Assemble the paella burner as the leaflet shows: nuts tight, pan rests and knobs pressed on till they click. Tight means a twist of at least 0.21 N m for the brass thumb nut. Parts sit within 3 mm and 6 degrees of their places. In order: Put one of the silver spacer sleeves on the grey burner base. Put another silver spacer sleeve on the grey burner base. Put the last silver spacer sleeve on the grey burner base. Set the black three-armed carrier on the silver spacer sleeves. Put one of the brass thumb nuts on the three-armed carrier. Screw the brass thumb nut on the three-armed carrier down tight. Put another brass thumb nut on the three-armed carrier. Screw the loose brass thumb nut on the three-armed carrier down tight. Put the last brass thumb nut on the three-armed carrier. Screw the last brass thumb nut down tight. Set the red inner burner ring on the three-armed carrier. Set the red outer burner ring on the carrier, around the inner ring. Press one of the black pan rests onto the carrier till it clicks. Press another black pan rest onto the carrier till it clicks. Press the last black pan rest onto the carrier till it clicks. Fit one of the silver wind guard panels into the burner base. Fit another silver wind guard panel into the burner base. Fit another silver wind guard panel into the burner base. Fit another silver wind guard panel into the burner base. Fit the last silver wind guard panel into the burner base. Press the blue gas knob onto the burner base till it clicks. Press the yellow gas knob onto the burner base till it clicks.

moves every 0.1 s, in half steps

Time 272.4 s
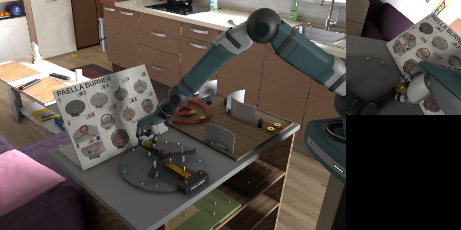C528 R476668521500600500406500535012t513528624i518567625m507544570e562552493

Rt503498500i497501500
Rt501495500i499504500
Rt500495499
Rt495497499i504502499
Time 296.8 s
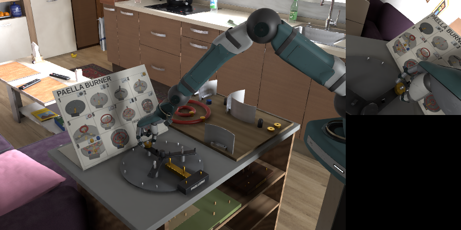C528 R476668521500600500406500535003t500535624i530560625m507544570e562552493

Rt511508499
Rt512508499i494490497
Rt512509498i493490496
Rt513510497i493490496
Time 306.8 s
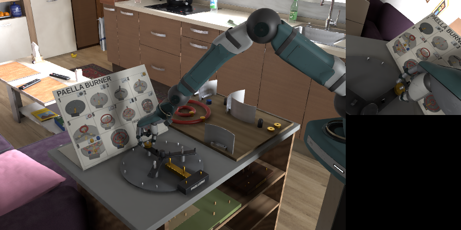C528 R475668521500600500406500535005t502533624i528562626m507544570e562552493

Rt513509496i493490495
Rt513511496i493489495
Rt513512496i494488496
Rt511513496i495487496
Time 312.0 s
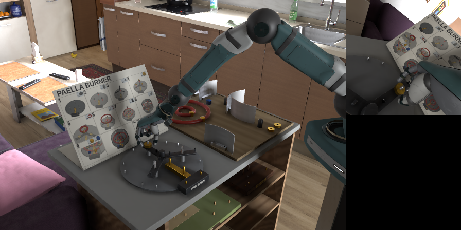C528 R476668521500600500406500535012t499528624i530567625m507544570e562552493

Rt504512499i498489498
Rt510514499i493486497
Rt512509499i493489497
hold
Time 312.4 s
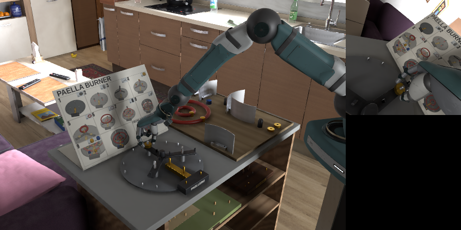C528 R476668521500600500406500535003t501534624i530561625m507544570e562552493

Rt512508498i494490496
Rt512509498i493490496
Rt512510497i492490496
Rt513511497i492490496
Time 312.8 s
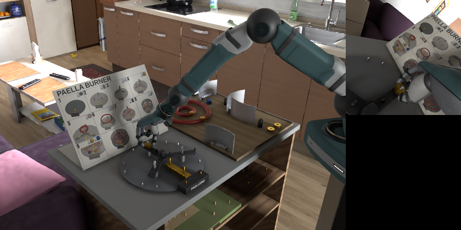C528 R475668521500600500406500535008t505531624i526564626m507544570e562552493

Rt513512496i493488496
Rt512513496i495487496
Rt510514495i496486495
Rt503499499i496501499
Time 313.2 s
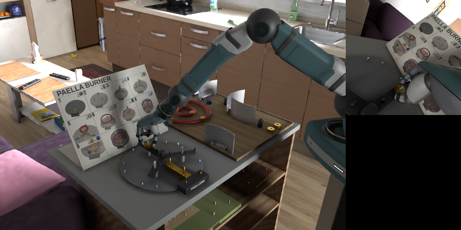C528 R475668521500600500406500535012t513528624i518567626m507544570e562552493

Rt501497499i498503499
Rt500495500i500505500
Rt498497500i503503500
Rt491499500i509500500
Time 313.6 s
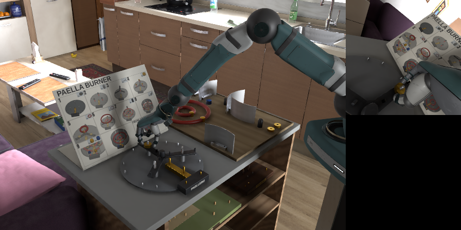C528 R476668521500600500406500535018t515524624i515571625m507544570e562552493

Rt485504500i514496500
Rt484508500i514493500
Rt491509500i509492500
Rt501511500i501490499
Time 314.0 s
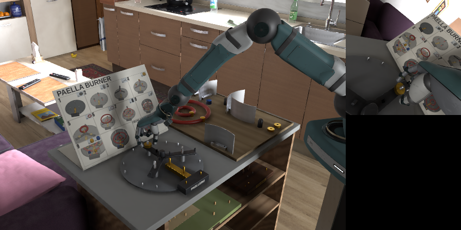C528 R476668521500600500406500535012t499528624i531566625m507544570e562552493

Rt509513499i494487497
Rt511513498i492486496
Rt511508499i493490497
Rt512507499
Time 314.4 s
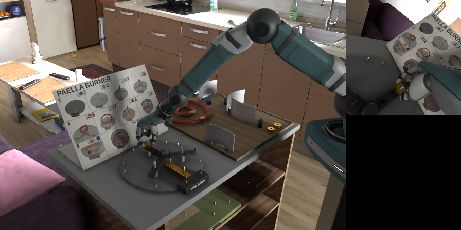C528 R475668521500600500406500535002t500535624i530561625m507544570e562552493

Rt512508498i493490496
Rt512509498i493490496
Rt513510497i493490496
Rt513511496i493489495
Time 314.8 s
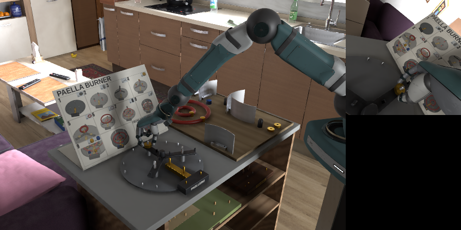C528 R475668521500600500406500535009t505530624i524565626m507544570e562552493

Rt513513495i494488495
hold
Rt509515495i498486496
Rt503498500i498501500
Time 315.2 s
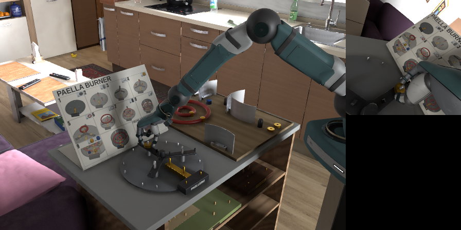C528 R475668521500600500406500535013t514528624i516567625m507544570e562552493

Rt501495500i499504500
Rt499495500i501504500
Rt494498500i506502500
Rt487502500i512498500
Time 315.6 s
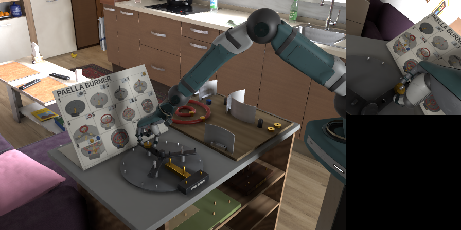C528 R476668521500600500406500535019t513523624i517571625m507544570e562552493

Rt484507500i515494500
Rt488508500i512492500
Rt497510499i504491499
Rt506512499i496488498
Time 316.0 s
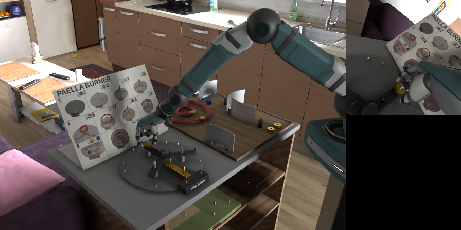C528 R476668521500600500406500535007t498531624i532563625m507544570e562552493

Rt510514498i492486496
Rt511508500i493490497
Rt511508500
Rt512508499
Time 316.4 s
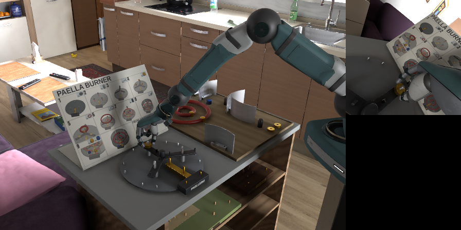C528 R475668521500600500406500535004t501533624i529561625m507544570e562552493

Ri494490496
Rt512509497i494490496
Rt512510497i493490496
Rt512511497
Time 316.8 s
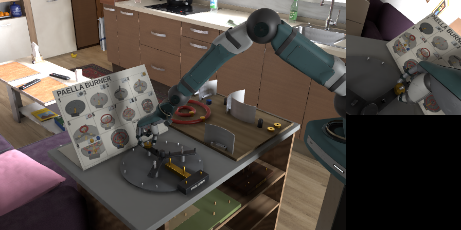C528 R475668521500600500406500535009t505531624i525564626m507544570e562552493

Rt511512496i495488495
Ri496488496
Rt501499499i498501499
Rt499496500i501503500
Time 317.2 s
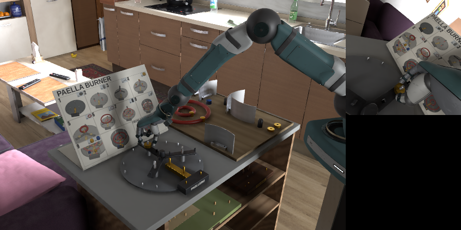C528 R475668521500600500406500535012t510528624i520567625m507544570e562552493

Rt498495500i502504500
Rt496497500i503502500
Rt493501500i507499500
Rt490505500i510495500
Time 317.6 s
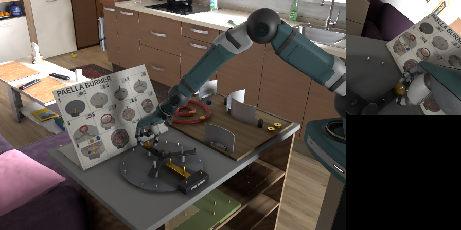C528 R476668521500600500406500535018t506524624i524570625m507544570e562552493

Rt490507500i509494500
Rt496508500i504493500
Rt504510499i497490498
Rt510513499i493487497
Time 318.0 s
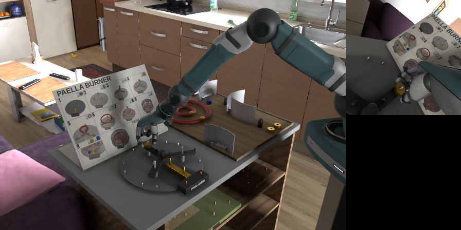C528 R476668521500600500406500535004t499534624i531561625m507544570e562552493

Rt511513498i493487496
Rt511508500i494490497
hold
hold
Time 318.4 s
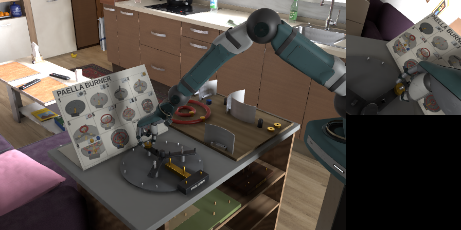C528 R475668521500600500406500535004t501534624i529561625m507544570e562552493

Rt510508499
Ri495490496
Rt510509498
hold
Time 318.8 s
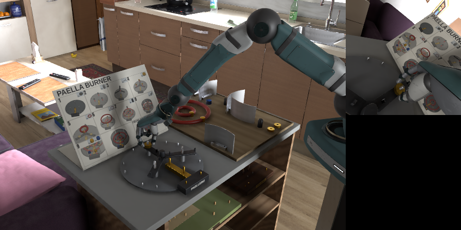C528 R475668521500600500406500535006t502533624i528562625m507544570e562552493

hold
hold
Rt504509498i498491497
Rt498502499i501498499
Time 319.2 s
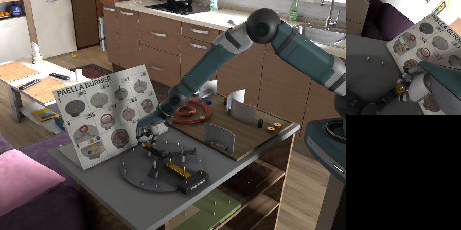C528 R475668521500600500406500535006t502532624i528562625m507544570e562552493

Rt495497500i504503500
Rt498496500i501504500
Rt504493500i495506500
Rt511493500i489507500
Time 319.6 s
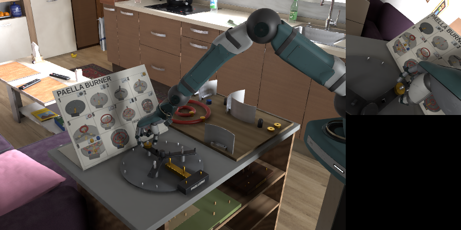C528 R476668521500600500406500535014t502527624i527568625m507544570e562552493

Rt514494500i486505500
Rt499501500i501499500
Rt501499500i498500500m500500502
Rt505498500i497500500m499500504
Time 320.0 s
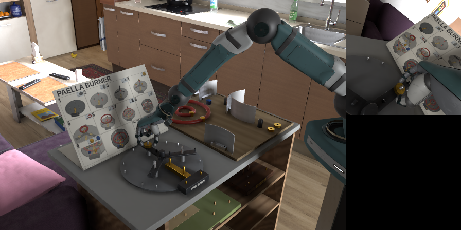C528 R476668521500600500406500535018t509525624i521570625m507544571e562552493

Ri493501500
Rt505505500i496498500
Rt501505500i498496500
Ri499495500
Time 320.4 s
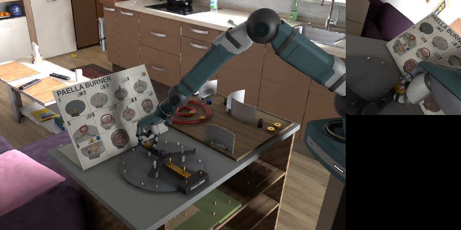C528 R476668521500600500406500535015t515526624i515570625m506544574e562552493

Rt500501500i500495500
Rt501503499i501496499
Rt501508498i502491497m500500497
Rt501513497i502487496
Rm500500497
Rm500500497
Rm500500497
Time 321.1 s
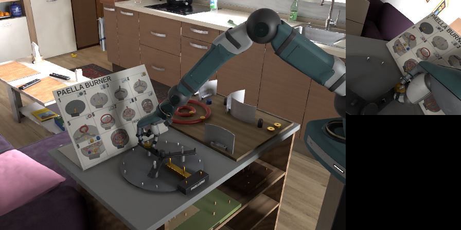C528 R476668521500600500406500535013t515528624i516567625m506544569e562552493

Rm500500497
Rm500500497
hold
Rm500500497
hold
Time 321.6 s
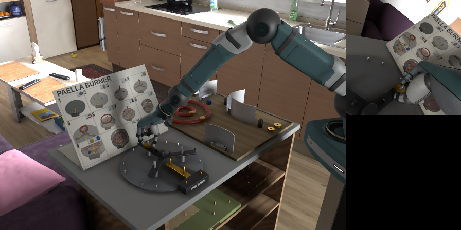C528 R475668521500600500406500535013t515528624i516567625m506544566e562552493

Rm500501497
hold
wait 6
Rt501507498i501493498m500500501
Rt500496500i500504500m500500502
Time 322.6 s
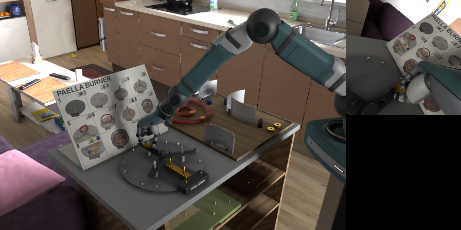C528 R476668521500600500406500535014t515528624i515568625m506545563e562552493

Rt498495500i502505500m500500503
Rt492497500i507502500
Rt486502500i513498500m500500502
Rt485507500i515493500m500500502
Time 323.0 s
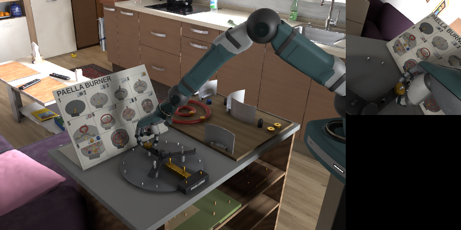C528 R476668521500600500406500535017t505525624i526570625m506545566e562552493

Rt490509500i510492500
Rt499510500i502490499m500500502
Rt507513499i495488497
Rt511514498i492486496
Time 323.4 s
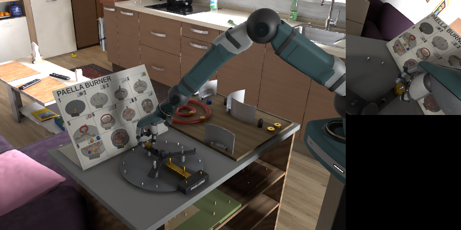C528 R476668521500600500406500535003t500535624i531560625m506545568e562552493

Rt512508499i493490497
hold
Rt512508498i493491496m500500501
Rt513509498i493490496
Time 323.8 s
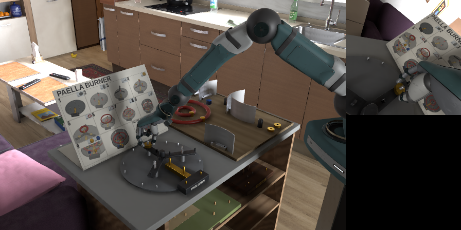C528 R475668521500600500406500535007t503532624i527563625m506545569e562552493

Rt513510497i492490496
Rt514512496i493489496
Rt513513496i493488496
Rt512515495
